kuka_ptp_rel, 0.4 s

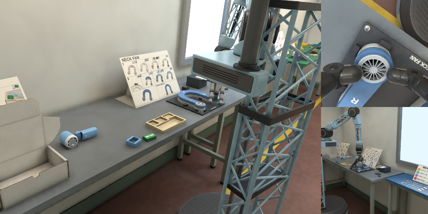R joints 49 54 15 129 -102 13 -69, 430 -259 48, 0 -1 -100, -67 75 -1, 33, tips 0 -30 155, 30 122 160, 0 27 157, -30 125 157. Torso joints 677. Base. Camera -572 961 626, 72 -57 -40, -59 -80 7

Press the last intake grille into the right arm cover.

PTP_REL {A1 -1.34, A2 -2.32, A3 -1.33, A4 0.96, A5 3.79, A6 -1.62, A7 -2.95}
GRIP(40.9)
SET_thumb({thumb_x 0.0, thumb_y -2.6, thumb_z -0.5})
SET_middle({middle_x 0.0, middle_y 2.3, middle_z -0.1})
